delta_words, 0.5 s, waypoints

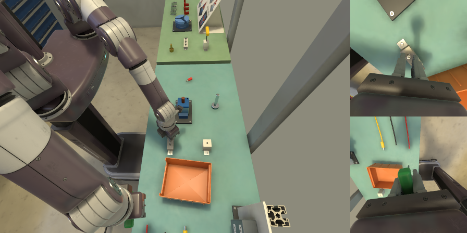R -142 509 25, 0 100 0, -100 0 -10, 24. L -68 715 336, -1 100 1, 67 2 -74, 20. Base. Camera 1602, -5 85 53, 100 6 0

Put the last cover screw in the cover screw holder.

R right 0 tipaway 0 close 24 L right 1 up 87 away 5 cw 1 tipright 2 open 60 B500500500
